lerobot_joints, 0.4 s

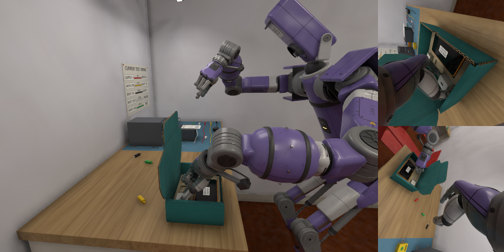R joints 118 18 -57 100 57 -87 -7, 578 36 300, 49 -20 -85, 37 93 0, 28, tips 15 17 124, 15 76 125, 6 43 74, -10 40 66. L joints 78 53 -36 73 92 -64 -114, 638 350 43, 66 10 -74, 10 97 22, 28, tips 15 -18 124, 16 -76 125, 6 -45 64, -10 -43 56. Torso joints 327. Base. Camera 598 823 375, 4 -97 -25, -100 -3 -2
{"right_j1.pos": 118.1, "right_j2.pos": 17.8, "right_j3.pos": -56.8, "right_j4.pos": 100.1, "right_j5.pos": 57.3, "right_j6.pos": -86.6, "right_j7.pos": -6.7, "right_grip.pos": 29, "right_thumb_x.pos": 15.0, "right_thumb_y.pos": 17.3, "right_thumb_z.pos": 124.3, "right_index_x.pos": 15.4, "right_index_y.pos": 76.4, "right_index_z.pos": 125.0, "right_middle_x.pos": 6.1, "right_middle_y.pos": 43.4, "right_middle_z.pos": 74.0, "right_ring_x.pos": -10.0, "right_ring_y.pos": 39.8, "right_ring_z.pos": 65.6, "left_j1.pos": 78.0, "left_j2.pos": 53.0, "left_j3.pos": -35.7, "left_j4.pos": 72.6, "left_j5.pos": 91.6, "left_j6.pos": -64.2, "left_j7.pos": -114.0, "left_grip.pos": 29, "left_thumb_x.pos": 15.2, "left_thumb_y.pos": -17.8, "left_thumb_z.pos": 124.3, "left_index_x.pos": 15.7, "left_index_y.pos": -76.2, "left_index_z.pos": 125.3, "left_middle_x.pos": 6.3, "left_middle_y.pos": -44.5, "left_middle_z.pos": 63.7, "left_ring_x.pos": -9.9, "left_ring_y.pos": -43.1, "left_ring_z.pos": 56.0, "t1.pos": 326.6, "forward.pos": 0.0, "left.pos": 0.0, "turn_left.pos": 0.0}

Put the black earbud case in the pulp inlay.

{"right_j1.pos": 118.1, "right_j2.pos": 17.8, "right_j3.pos": -56.8, "right_j4.pos": 100.2, "right_j5.pos": 57.3, "right_j6.pos": -86.6, "right_j7.pos": -6.7, "right_grip.pos": 29, "right_thumb_x.pos": 15.1, "right_thumb_y.pos": 17.9, "right_thumb_z.pos": 124.3, "right_index_x.pos": 15.4, "right_index_y.pos": 76.2, "right_index_z.pos": 125.3, "right_middle_x.pos": 5.8, "right_middle_y.pos": 43.4, "right_middle_z.pos": 73.5, "right_ring_x.pos": -10.0, "right_ring_y.pos": 39.8, "right_ring_z.pos": 65.7, "left_j1.pos": 78.5, "left_j2.pos": 53.4, "left_j3.pos": -35.6, "left_j4.pos": 73.5, "left_j5.pos": 91.5, "left_j6.pos": -64.8, "left_j7.pos": -113.0, "left_grip.pos": 30, "left_thumb_x.pos": 15.3, "left_thumb_y.pos": -16.8, "left_thumb_z.pos": 124.3, "left_index_x.pos": 15.7, "left_index_y.pos": -77.3, "left_index_z.pos": 125.3, "left_middle_x.pos": 6.3, "left_middle_y.pos": -43.9, "left_middle_z.pos": 73.4, "left_ring_x.pos": -9.9, "left_ring_y.pos": -40.8, "left_ring_z.pos": 65.0, "t1.pos": 326.6, "forward.pos": 0.1, "left.pos": 0.0, "turn_left.pos": 0.0}
